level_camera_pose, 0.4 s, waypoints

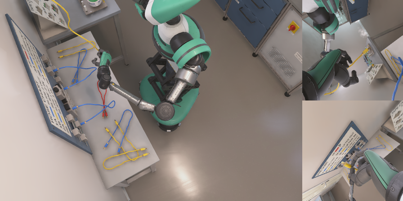R -425 727 727, 16 39 -91, -68 71 19, 0, tips 18 39 107, 22 54 109, 7 46 62, -11 43 56, -22 42 50. L -325 1107 704, -73 30 61, -64 1 -77, 14, tips 17 -26 107, 18 -67 108, 6 -44 74, -10 -40 66, -22 -39 59. Base. Camera 2209, -2 93 36, 100 2 0
R394682432516539409432571519000t500500500i500500500m500500500r500500500l500500500 L419777426427530561436501423014t500500500i500500500m500500500r500500500l500500500 B500500500

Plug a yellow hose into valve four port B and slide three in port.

Rt501511493i499489493r501500500 Lr500499500
